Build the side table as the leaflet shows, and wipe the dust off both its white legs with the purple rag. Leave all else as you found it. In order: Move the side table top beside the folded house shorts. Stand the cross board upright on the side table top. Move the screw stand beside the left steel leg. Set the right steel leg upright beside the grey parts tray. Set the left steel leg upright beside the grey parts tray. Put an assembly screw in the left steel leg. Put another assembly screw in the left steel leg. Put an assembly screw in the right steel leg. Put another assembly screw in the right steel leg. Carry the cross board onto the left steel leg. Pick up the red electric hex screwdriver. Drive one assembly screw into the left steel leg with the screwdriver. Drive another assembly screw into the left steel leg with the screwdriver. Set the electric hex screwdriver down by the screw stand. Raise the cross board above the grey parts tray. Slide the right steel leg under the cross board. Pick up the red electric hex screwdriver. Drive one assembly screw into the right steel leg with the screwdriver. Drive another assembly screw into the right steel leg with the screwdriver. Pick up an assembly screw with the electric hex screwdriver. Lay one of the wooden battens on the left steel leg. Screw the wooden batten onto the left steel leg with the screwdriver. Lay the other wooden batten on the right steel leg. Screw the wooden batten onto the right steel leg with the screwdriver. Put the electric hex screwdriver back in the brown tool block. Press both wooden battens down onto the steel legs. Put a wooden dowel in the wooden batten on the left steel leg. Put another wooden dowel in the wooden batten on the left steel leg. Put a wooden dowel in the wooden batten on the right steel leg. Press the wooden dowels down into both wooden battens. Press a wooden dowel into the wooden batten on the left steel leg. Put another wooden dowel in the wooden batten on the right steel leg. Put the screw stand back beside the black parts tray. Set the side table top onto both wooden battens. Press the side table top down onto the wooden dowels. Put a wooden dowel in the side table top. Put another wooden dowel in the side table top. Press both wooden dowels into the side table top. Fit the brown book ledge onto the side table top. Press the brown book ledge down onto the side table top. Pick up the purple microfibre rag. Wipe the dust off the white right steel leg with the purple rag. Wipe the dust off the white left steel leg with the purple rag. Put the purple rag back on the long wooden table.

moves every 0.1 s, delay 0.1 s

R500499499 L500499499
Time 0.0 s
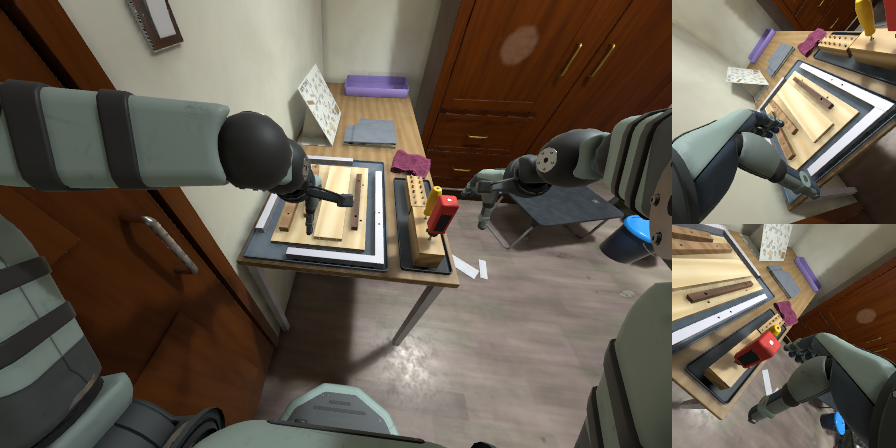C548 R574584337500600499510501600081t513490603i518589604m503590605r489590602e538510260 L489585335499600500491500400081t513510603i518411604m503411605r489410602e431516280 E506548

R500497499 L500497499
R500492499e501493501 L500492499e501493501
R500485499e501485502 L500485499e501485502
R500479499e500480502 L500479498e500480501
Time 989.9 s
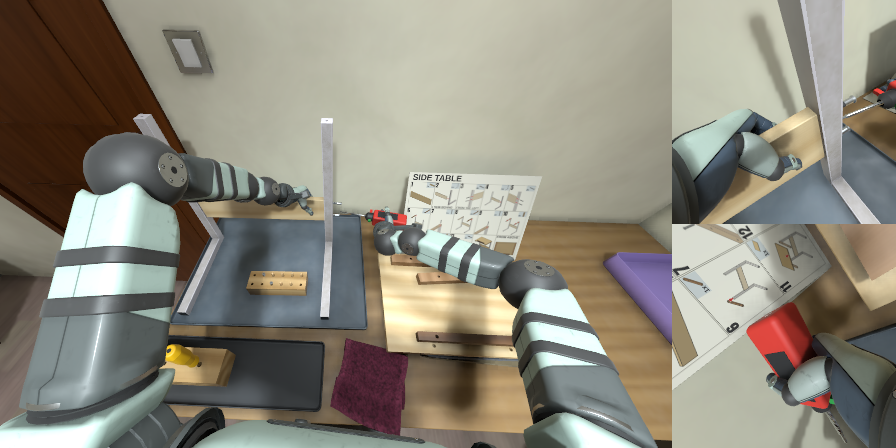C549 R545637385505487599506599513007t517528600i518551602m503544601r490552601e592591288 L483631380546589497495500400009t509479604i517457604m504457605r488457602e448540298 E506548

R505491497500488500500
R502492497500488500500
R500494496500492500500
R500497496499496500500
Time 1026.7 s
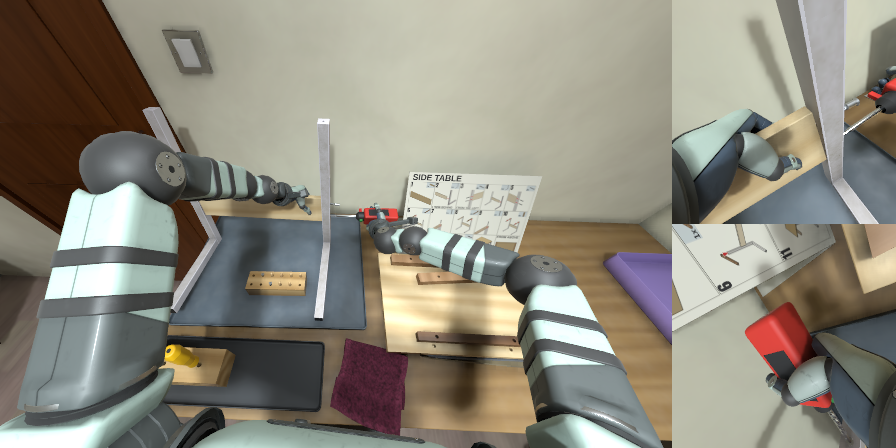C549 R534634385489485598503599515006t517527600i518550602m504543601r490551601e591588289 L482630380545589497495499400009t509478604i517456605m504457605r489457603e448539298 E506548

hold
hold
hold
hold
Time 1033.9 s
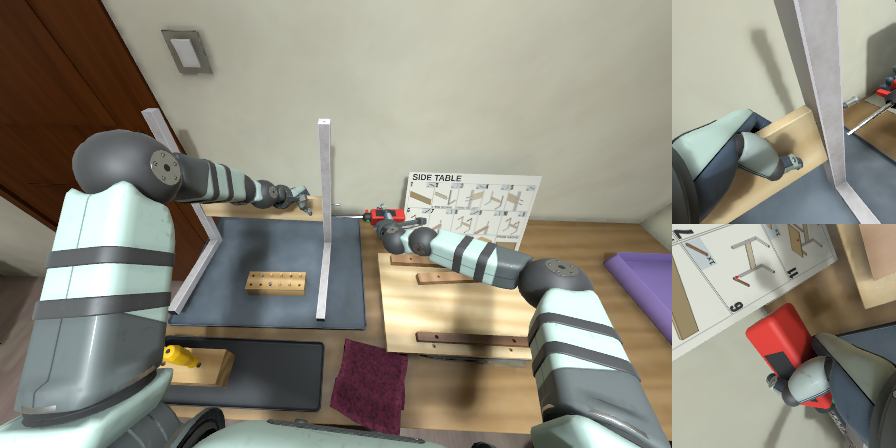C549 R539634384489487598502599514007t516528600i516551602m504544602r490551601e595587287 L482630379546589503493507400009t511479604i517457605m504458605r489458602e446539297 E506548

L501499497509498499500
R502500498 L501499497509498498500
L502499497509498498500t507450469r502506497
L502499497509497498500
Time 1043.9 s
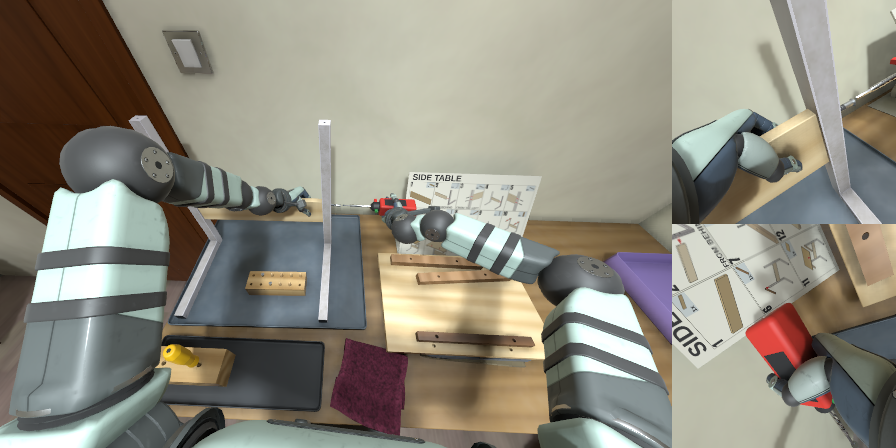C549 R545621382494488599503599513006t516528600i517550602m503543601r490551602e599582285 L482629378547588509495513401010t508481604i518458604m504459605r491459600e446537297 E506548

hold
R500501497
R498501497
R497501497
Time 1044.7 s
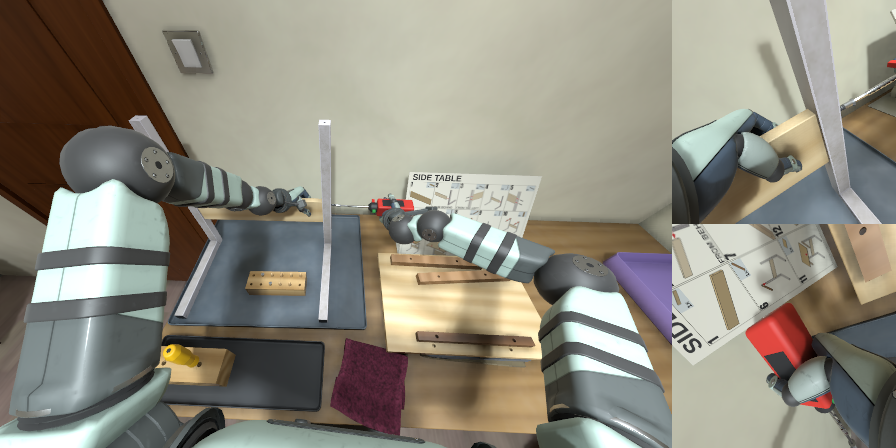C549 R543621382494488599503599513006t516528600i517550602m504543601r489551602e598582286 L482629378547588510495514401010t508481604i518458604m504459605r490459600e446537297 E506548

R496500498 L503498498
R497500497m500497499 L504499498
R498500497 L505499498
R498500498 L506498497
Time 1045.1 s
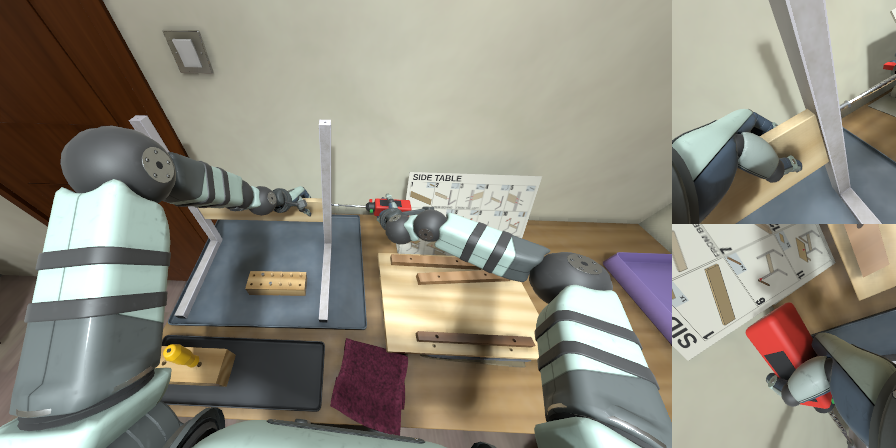C549 R541621382493488599503599513006t517528600i517550602m504543601r489551602e597582287 L482629378547588510495514401010t508481604i517458604m504459605r490459600e446537297 E506548

hold
R499500498
L506499497t511448468r500506497
hold
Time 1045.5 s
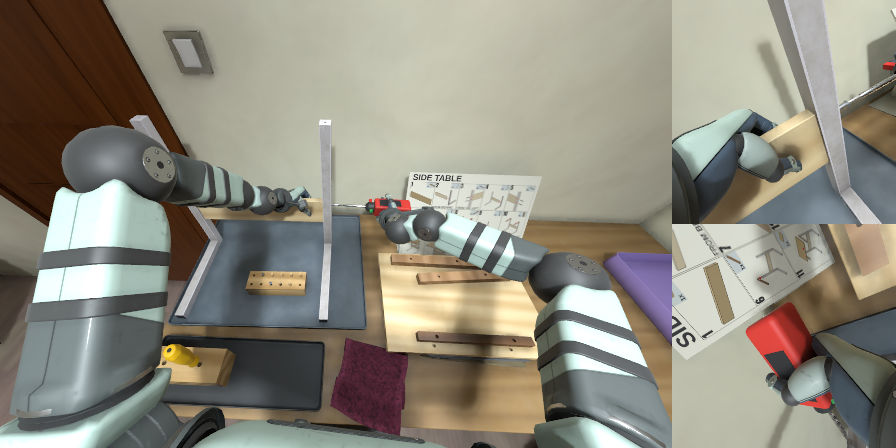C549 R541621382493488599503599512006t517528600i517550602m504544601r489551602e597582287 L482629378547588510495514401010t508480604i517458604m504459605r490459600e446537297 E506548

R498500498
hold
hold
hold
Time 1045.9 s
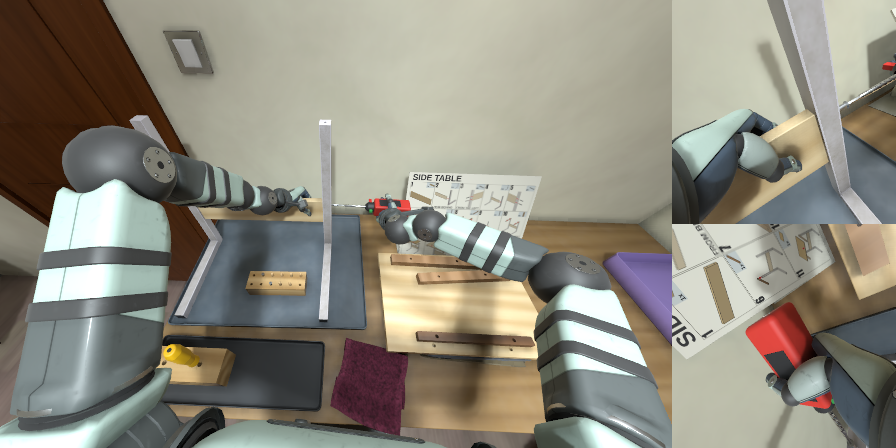C549 R541621383493487599503599513006t517528600i517550602m504544601r489551602e597582287 L482629378546588510495514401010t508480604i517458604m504459605r489459600e446537297 E506548

R498499498
hold
hold
R498500498
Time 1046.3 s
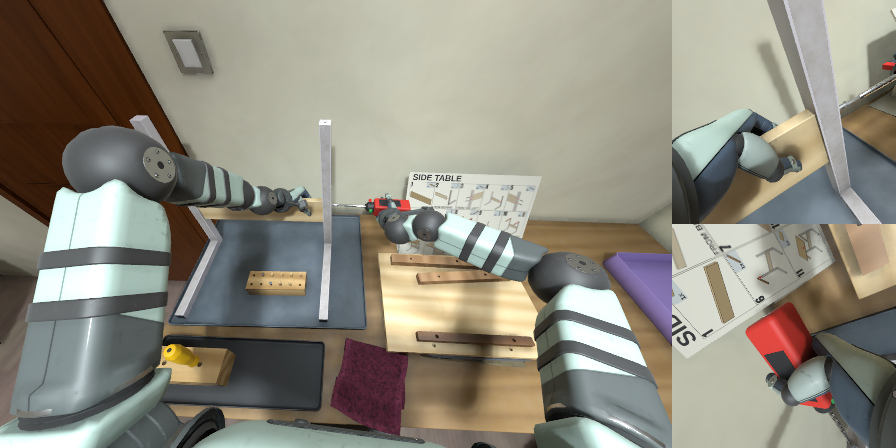C549 R540621383493487599503599513006t517528600i517550602m504544601r489551602e597582287 L482629378546588510495514401010t508480604i517458604m504459605r489459600e447537297 E506548

Lt512448467r502507497
hold
R498500498
hold
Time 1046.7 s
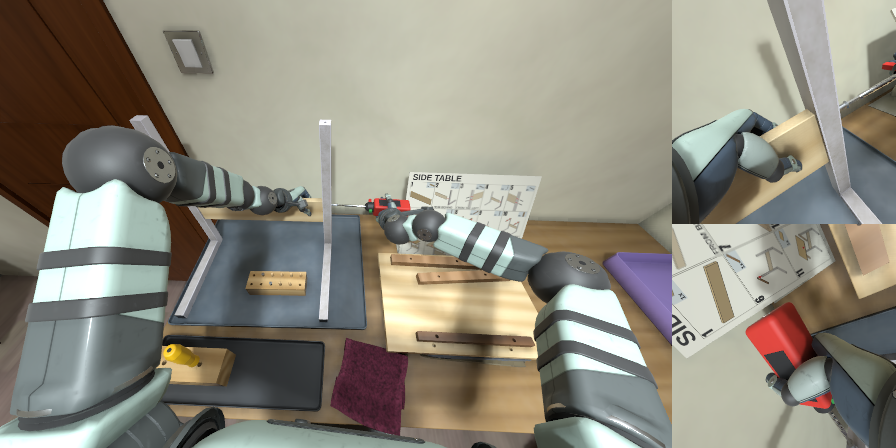C549 R540621383493487599503599513006t517528600i517550602m504544601r489551602e597582287 L482629378546588510495514401010t508480604i517458604m504459605r489459601e447537297 E506548

R497500498t502534481m500496498
Lr502508496
hold
hold
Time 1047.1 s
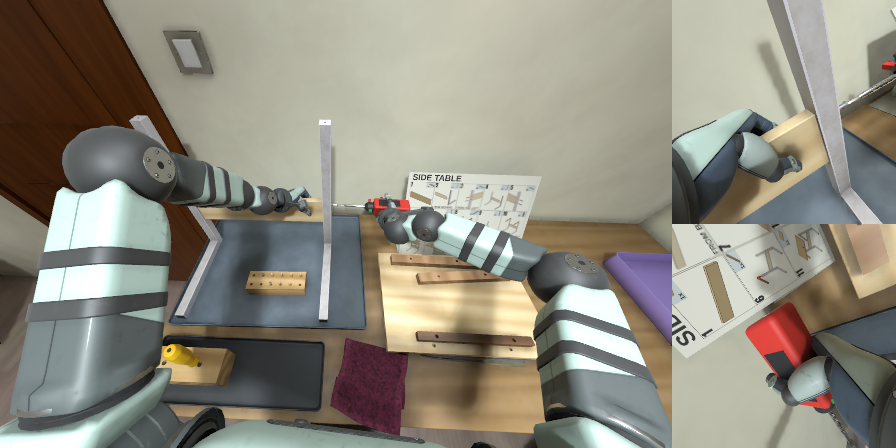C549 R540621383493487599503599513006t517528600i517550602m504543601r489551602e597582287 L482629378546588510495514401010t508480604i517458604m504459605r489459601e446537297 E506548

hold
hold
hold
hold
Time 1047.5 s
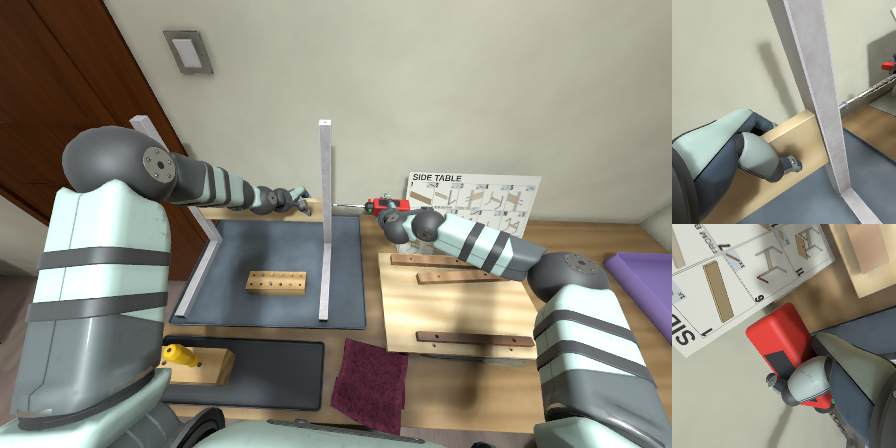C549 R540621383493487599503599513006t517528600i517550602m504543601r489551602e597582287 L482629378546588510495514401010t508480604i517458604m504459605r489459601e446537297 E506548

hold
hold
hold
hold
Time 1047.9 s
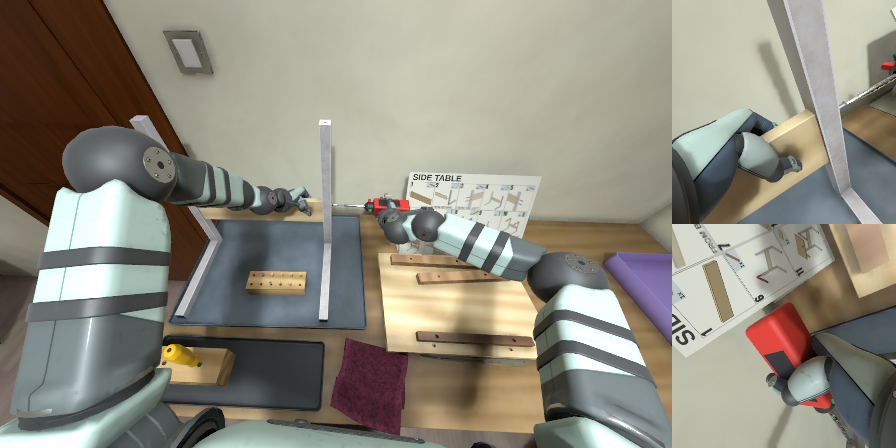C549 R540621383493487599503599513006t517528600i517550602m504543601r489551602e597582287 L482629378546588510495514401010t508480604i517458604m504459605r489459601e446537297 E506548

R497500497
hold
R496500498
hold
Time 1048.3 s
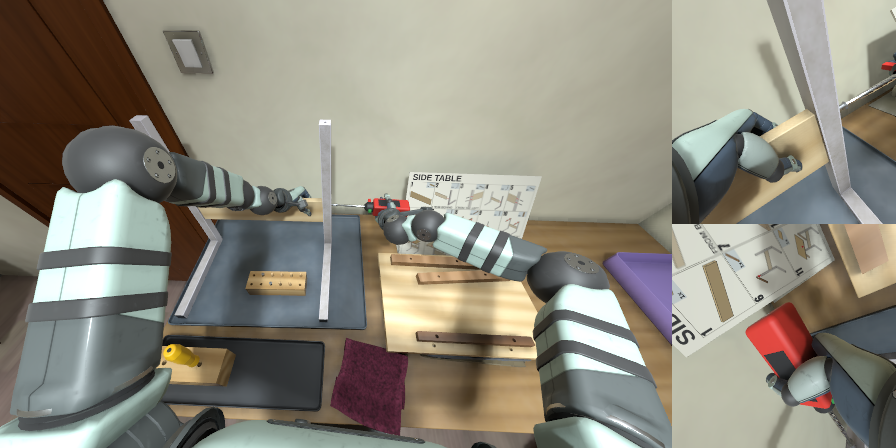C549 R540621382493487599503599513006t517528600i517550602m504543601r489551602e597582287 L482629378546588510495514401010t508480604i517458604m504459605r489459601e446537297 E506548

hold
Lt513448467r502509495
R496500498
hold
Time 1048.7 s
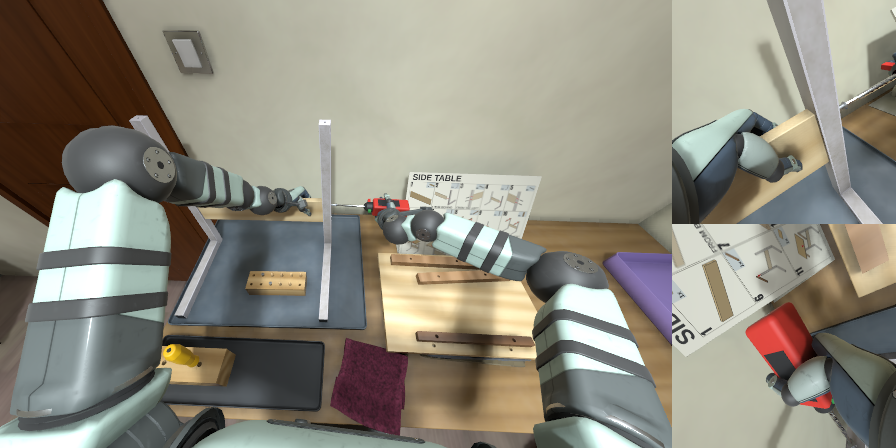C549 R540621382493487599503599513006t517528600i517550602m504543601r489551602e596582288 L482629378546588510495514401010t509481604i517458604m504459605r489460601e446537297 E506548

hold
R496501498
hold
R496500498
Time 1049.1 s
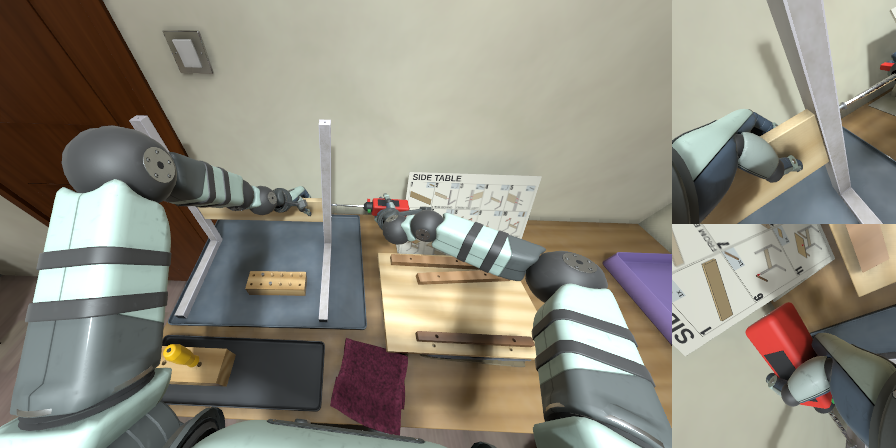C549 R539621383493487599503599514006t517528600i517550602m504543601r489550601e596583288 L482629378546588510494514401010t509481604i517458604m504459605r489460601e446537297 E506548

Rt502534481i500479491m500496498r501494498
R496500498
hold
hold
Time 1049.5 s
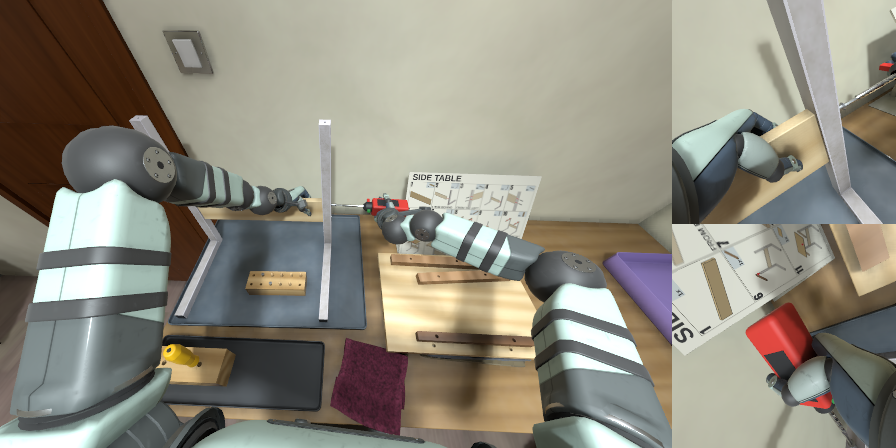C549 R539621383493487599503599513006t516528600i516550602m504543601r489550601e596583288 L482629378546588510494514401010t509481604i517458604m504459605r489460601e446537297 E506548

hold
R496500497 Lt512448466r503510495
hold
R496501498
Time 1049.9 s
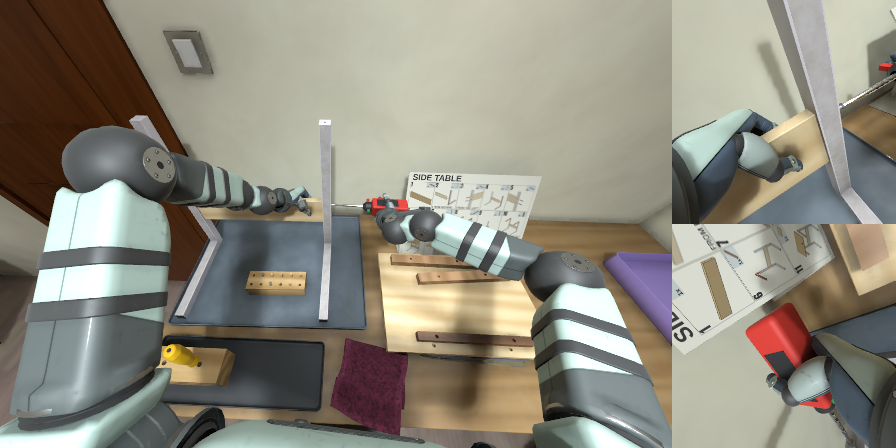C549 R539621383494487599503599514006t516528600i516550602m504543601r490550601e596583288 L482629378546588510494514401010t509481604i517458604m504459605r489460601e446537297 E506548

R496501498
hold
R496500497
hold
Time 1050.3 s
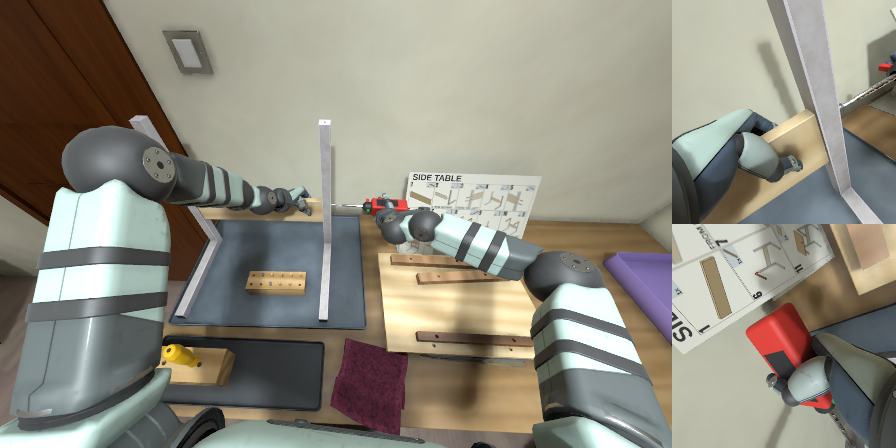C549 R539621383494486599503599514006t516528600i516550602m504543601r490550601e595583288 L482629378546588510495514401010t509481604i517458604m504459605r490460601e446537297 E506548

R496500498
hold
hold
R496500497
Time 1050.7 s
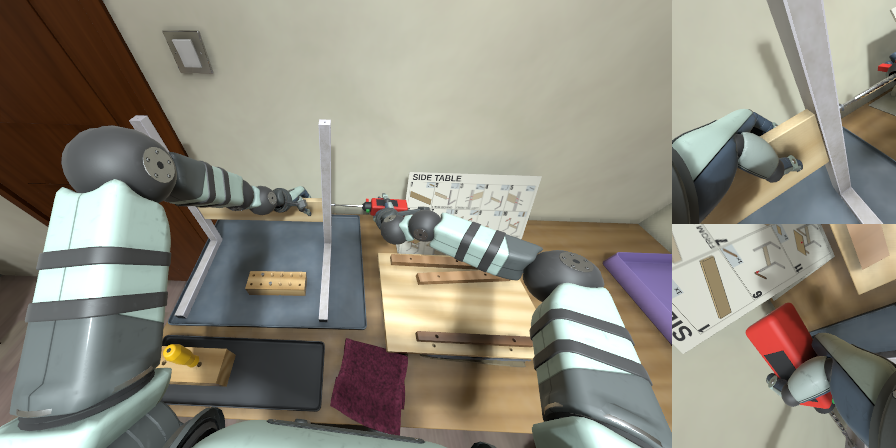C549 R538621383493486599503599514006t516528600i516550602m504543601r490550601e595583288 L482629378546588510495514401010t509481604i517458604m504459605r490460601e446537297 E506548

hold
R496501498
R495501498
hold
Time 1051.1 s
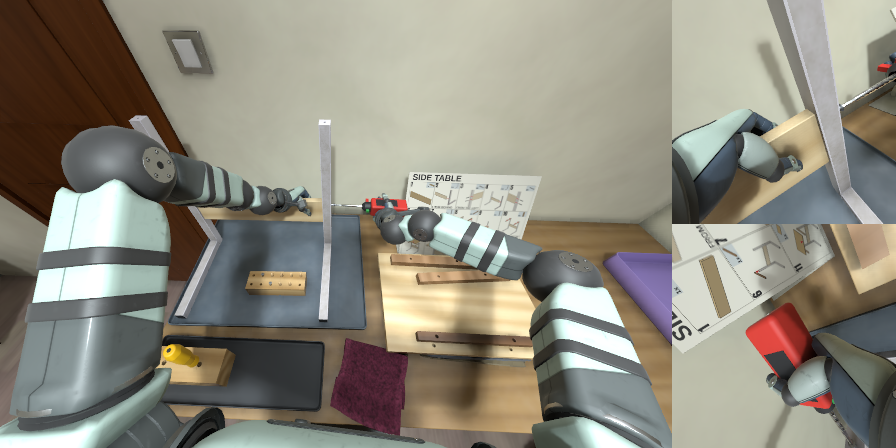C549 R538621383494486599503599514006t516528600i516550602m504543601r490550601e595583288 L482629378546588510495514401010t509481604i517458604m504459605r490460601e446537297 E506548

hold
hold
hold
hold
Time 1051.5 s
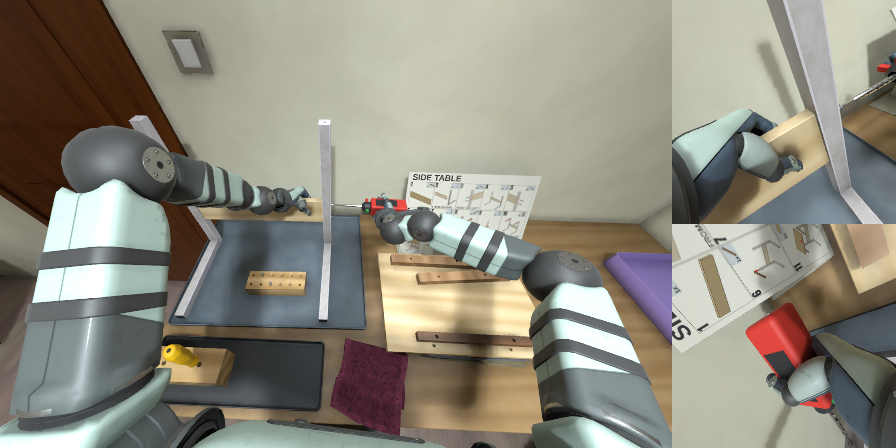C549 R538621383494486599503599514006t516528600i516550602m504543601r490550601e595583288 L482629378546588510495514401010t509481604i517458604m504459605r490460601e446537297 E506548

hold
hold
hold
hold
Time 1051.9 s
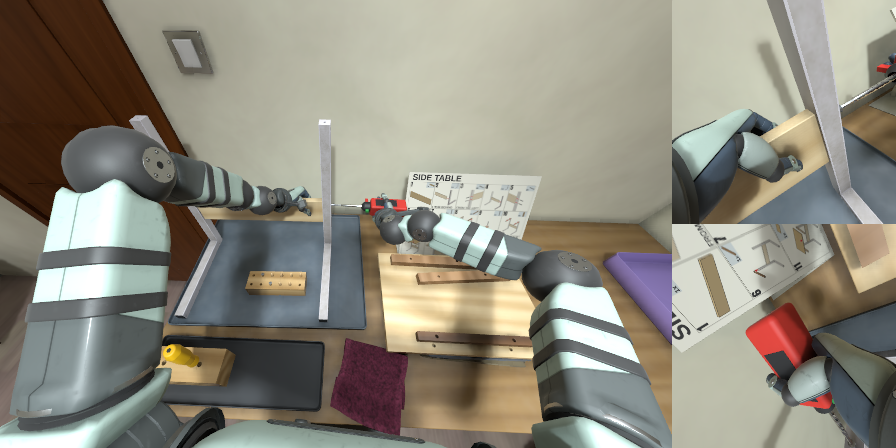C549 R538621383494486599503599514006t516528600i516550602m504543601r490550601e595583288 L482629378546588510495514401010t509481604i517458604m504459605r490460601e446537297 E506548

hold
Lt513448466i499522486r502510494
R496500497
Lr503511493
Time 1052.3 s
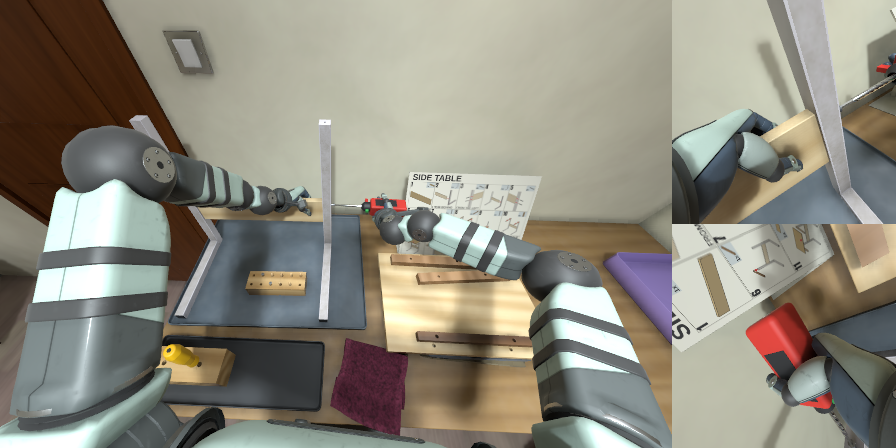C549 R538621383494486599503599514006t516528600i516550602m504543601r490550601e595583288 L482629378546588510494514401010t509481604i517458604m504459605r488460601e446537297 E506548

Li499522487r505514492
hold
R496500498 Lr503512493
hold
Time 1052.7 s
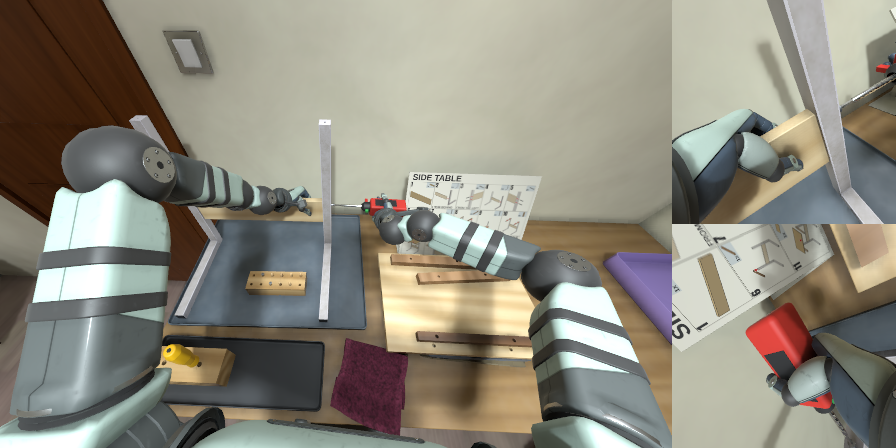C549 R538621383494486599503599514006t516528600i516550602m504543601r490550601e595583288 L482629378546588510494514401010t510481604i517458604m504459605r490460601e446537297 E506548

hold
R496501497
hold
R495501497
